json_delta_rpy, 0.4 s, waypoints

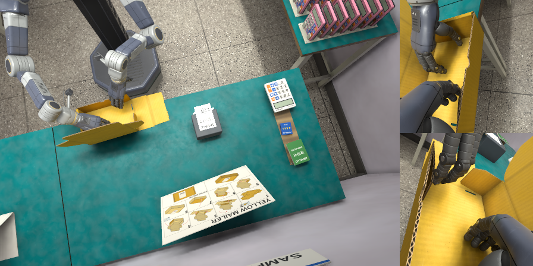R 625 -62 797, 1 0 -100, 40 92 0, 71, tips 15 3 124, 21 90 125, 4 87 125, -13 90 122, -28 91 108. L 513 90 851, -18 20 -96, -63 73 27, 96, tips 15 19 119, 21 -115 119, 4 -114 121, -13 -115 117, -28 -111 98. Base. Camera 1005 338 1937, -19 4 -98, 25 97 0

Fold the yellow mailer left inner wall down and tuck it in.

{"right": {"position": {"x": -0.9, "y": -2.8, "z": -16.4}, "rotation": {"roll": -1.0, "pitch": 1.1, "yaw": -0.1}, "thumb": {"thumb_x": -1.0, "thumb_y": 4.4, "thumb_z": 0.1}, "index": {"index_x": 0.0, "index_y": -2.8, "index_z": 1.1}, "middle": {"middle_x": -2.1, "middle_y": 12.5, "middle_z": 2.0}, "ring": {"ring_x": 0.1, "ring_y": -0.3, "ring_z": -0.2}, "little": {"little_x": 0.2, "little_y": -0.2, "little_z": -0.1}}, "left": {"position": {"x": -1.7, "y": 33.3, "z": 32.8}, "rotation": {"roll": -6.7, "pitch": -5.2, "yaw": 3.2}, "grip": 0.99, "thumb": {"thumb_x": -0.6, "thumb_y": 16.8, "thumb_z": -13.1}, "index": {"index_x": 0.2, "index_y": -15.8, "index_z": -12.9}, "middle": {"middle_x": 0.0, "middle_y": -16.7, "middle_z": -12.6}, "ring": {"ring_x": 0.2, "ring_y": -15.6, "ring_z": -12.2}, "little": {"little_x": -2.2, "little_y": -13.5, "little_z": -13.8}}, "base": {"forward": -0.1, "left": 0.0, "turn_left": 0.0}}
